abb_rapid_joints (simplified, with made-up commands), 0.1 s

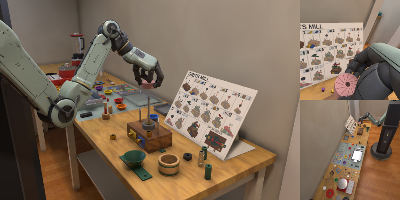R joints -110 25 115 -29 -107 59, -45 581 1054, -22 26 -94, 76 65 0, 49, tips 20 19 149, 31 87 150, 9 87 150, -13 52 67. Torso joints 662. Base. Camera 815 49 1327, -80 50 -33, 53 85 0
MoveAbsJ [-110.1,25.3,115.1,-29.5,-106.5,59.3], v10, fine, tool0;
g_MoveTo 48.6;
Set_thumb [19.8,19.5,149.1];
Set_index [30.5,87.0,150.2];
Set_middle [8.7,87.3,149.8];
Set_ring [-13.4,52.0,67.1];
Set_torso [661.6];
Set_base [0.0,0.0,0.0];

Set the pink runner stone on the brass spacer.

MoveAbsJ [-110.0,24.4,115.0,-29.3,-105.6,59.8], v40, fine, tool0;
g_MoveTo 33.9;
Set_thumb [21.1,33.1,147.6];
Set_index [29.6,79.7,149.0];
Set_middle [8.7,80.8,148.0];
